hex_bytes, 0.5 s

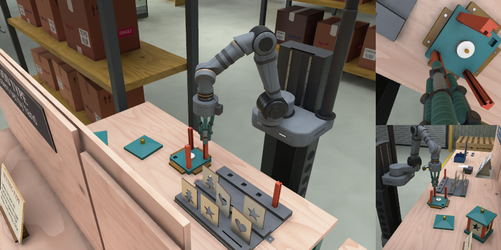R 55 788 1108, 0 100 0, -89 1 -45, 19. Base. Camera 914, -1 54 84, 100 3 0

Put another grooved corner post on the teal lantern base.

7FF7F987C800800800F2B800800800
